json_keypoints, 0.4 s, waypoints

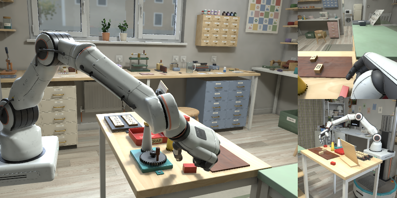R 631 -354 58, 9 57 -82, 99 -17 0, 34, tips 22 28 176, 21 105 178, 9 62 105, -14 57 94, -30 56 85. Camera 283 -1052 435, 26 93 -24, 96 -26 3
{"arm": {"points": [619.6, -422.4, 155.8, 604.0, -349.6, 57.9, 657.6, -358.6, 57.7], "thumb": [21.7, 27.9, 176.4], "index": [21.3, 105.1, 177.8], "middle": [8.8, 62.0, 105.2], "ring": [-13.9, 56.7, 93.9], "little": [-30.0, 55.8, 84.8]}}

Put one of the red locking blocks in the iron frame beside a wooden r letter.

{"arm": {"points": [619.3, -420.1, 148.6, 604.1, -347.2, 50.7, 657.8, -356.4, 50.6], "thumb": [21.6, 27.9, 176.4], "index": [21.1, 104.4, 177.7], "middle": [8.8, 61.7, 104.7], "ring": [-14.0, 56.6, 93.8], "little": [-29.7, 55.8, 85.0]}}
